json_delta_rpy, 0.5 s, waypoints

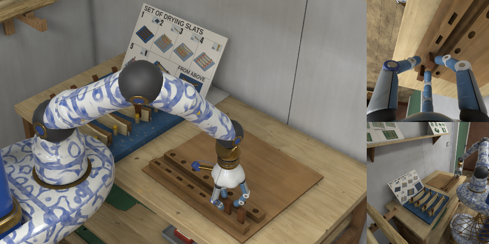R 366 -341 92, 7 0 -100, 100 -4 7, 34, tips 0 -25 146, 22 13 146, -22 13 147. Base. Camera -571 -1032 1240, 59 54 -60, 69 -73 2

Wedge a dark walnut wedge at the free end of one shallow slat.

{"arm": {"position": {"x": -0.1, "y": -0.3, "z": -13.2}, "rotation": {"roll": 0.2, "pitch": 0.5, "yaw": 0.5}, "thumb": {"thumb_x": 0.0, "thumb_y": 0.1, "thumb_z": -0.2}, "index": {"index_x": 0.0, "index_y": -0.8, "index_z": 0.3}, "middle": {"middle_x": 0.5, "middle_y": -0.3, "middle_z": 0.1}}, "base": {"forward": -0.1, "left": -0.1, "turn_left": 0.0}}
